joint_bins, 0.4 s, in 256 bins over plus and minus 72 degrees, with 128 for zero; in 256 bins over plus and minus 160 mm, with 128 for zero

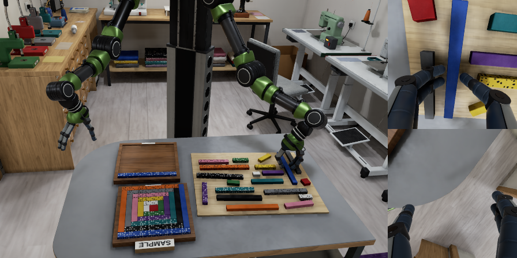R joints -9 46 39 14 -110 22, 685 -98 97, 20 2 -98, 96 -22 19, 126, tips 0 -75 146, 12 74 147, -12 74 147. L joints 70 32 50 32 -107 54, 312 694 29, 0 0 -100, 52 -86 0, 24, tips 0 21 146, 12 -20 147, -12 -20 147. Torso joints 732. Base. Camera 1437 773 828, -77 -36 -52, -45 89 4

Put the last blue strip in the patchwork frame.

128 128 128 128 128 128 255 128 128 128 128 128 128 128 128 128 128 128 127 128 128 128 39 128 125 128 128 132 128 128 131 128 128 128 128 128
